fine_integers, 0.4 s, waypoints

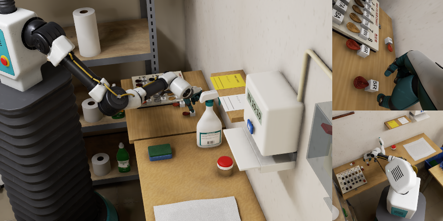R 475 -515 874, 20 -15 -97, 92 38 13, 24, tips 13 19 124, 17 74 126, 6 44 74, -10 40 66, -21 39 59. Base. Camera -986 -1447 2092, 65 49 -58, 57 -82 -5
47549,-51545,87449,16260,23887,-135,2436,1337,1934,12393,1730,7360,12636,650,4381,7450,-997,3980,6583,-2128,3929,5949,0,0,0

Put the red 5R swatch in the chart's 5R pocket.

47624,-51226,87026,12674,26782,-428,2339,1420,2027,12387,1529,7276,12539,651,4383,7463,-1009,4005,6558,-2057,3950,5926,-5,3,0
